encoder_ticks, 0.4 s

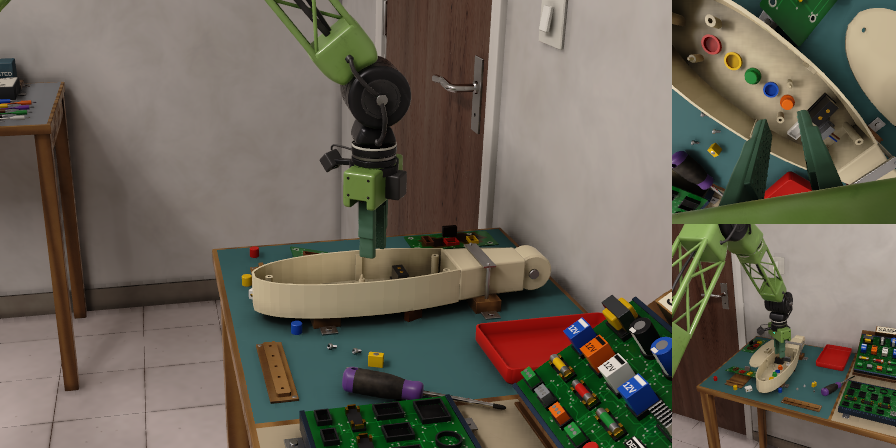R joints 3 41 100 0 38 33, 874 -39 891, 1 0 -100, 58 81 1, 29. Torso joints 594. Base. Camera 583 -1248 1414, 18 92 -36, 98 -19 0
2080,2517,3186,2052,2485,2419,29,594,0,0,2048

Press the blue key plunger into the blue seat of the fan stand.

2094,2488,3229,2054,2475,2096,29,593,0,0,2048
